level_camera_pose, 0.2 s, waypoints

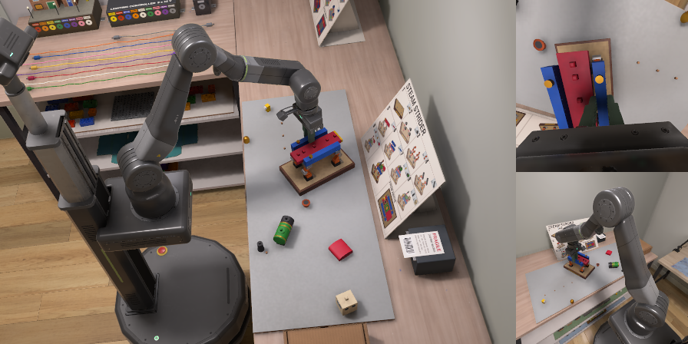R 4 1408 1276, 0 100 0, -48 0 88, 17. Base. Camera 1548, -9 77 63, 99 12 0
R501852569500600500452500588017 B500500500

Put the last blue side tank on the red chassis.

R500853569500600500452500588000
